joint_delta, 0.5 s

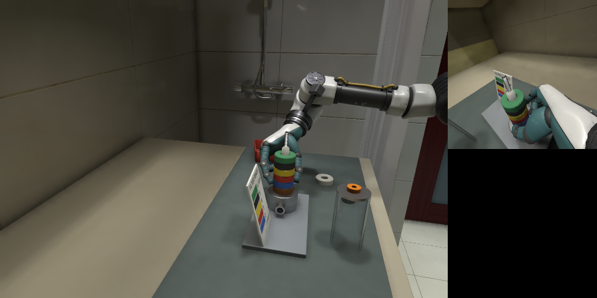R joints 34 28 60 75 -72 -9, 576 -299 88, -8 73 -68, 99 10 0, 26, tips 15 20 125, 15 77 125, 6 44 74, -10 40 66, -21 39 60. Torso joints 448. Base. Camera 718 346 410, -2 -93 -37, -100 2 -1

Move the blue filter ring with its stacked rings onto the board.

R501500502499499503482t501521495i502478495m500500496r500500496l501501496 B500500500
